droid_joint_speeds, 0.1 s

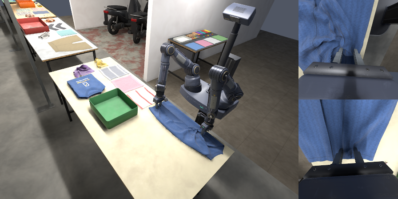R joints 6 48 -9 117 -50 17 -54, 386 -247 18, 0 1 -100, 100 0 0, 34. L joints -27 57 -37 135 -67 -11 -20, 294 202 23, 0 0 -100, -100 0 0, 34. Torso joints 586. Base. Camera 1233 512 1045, -53 -55 -64, -76 64 8

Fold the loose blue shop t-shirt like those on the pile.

[0.01, 0.01, 0.00, -0.01, -0.01, -0.01, -0.01, 0.75, 0.00, 0.00, 0.00, 0.00, 0.00, 0.00, 0.00, 0.75, 0.000, 0.000, 0.000, 0.00]
